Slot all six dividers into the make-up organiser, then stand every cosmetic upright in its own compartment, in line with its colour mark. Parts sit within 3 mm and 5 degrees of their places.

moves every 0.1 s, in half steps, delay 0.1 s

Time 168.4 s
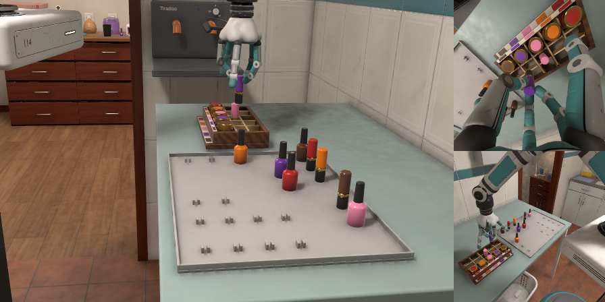C519 R511558553500600500599500514017t500485647i590471645m510514647r490514646l403469642e446432506

R497518497
R498536499502498500500
R498550499
R498558499
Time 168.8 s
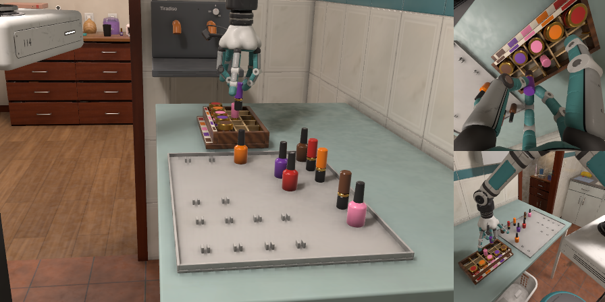C519 R511564553500600501599500515017t500485647i590471645m510514647r490514646l403469642e448434507

R497560497
R497552497
R498540499
R498524499
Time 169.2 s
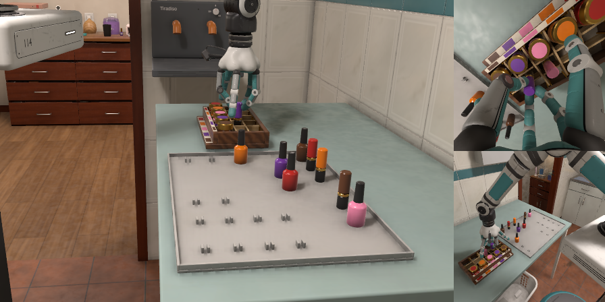C519 R511577553500600501599500515017t500485647i590471645m510514647r490514646l403469642e452441510

R498514499
hold
Rt500509495m495492495r505493496
Rt500510495m494491495
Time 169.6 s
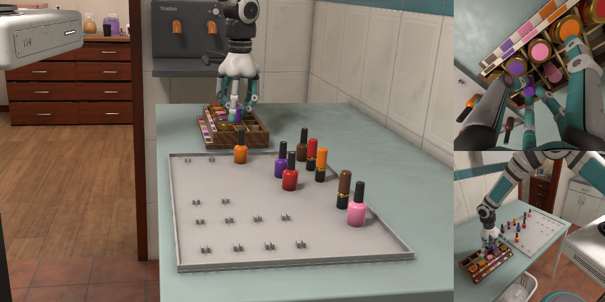C519 R511579554500600501599499515017t500485646i590471645m510513647r490514646l403469642e454443511

Rt500511494r506492495
Rt500508496m495493496r504494496l498499499
Rt500503499m498498499r502498499l499500500
Rt500499500m500501500r500501500
Rm501501500r500501500l501500501
Rt500499500r499501500
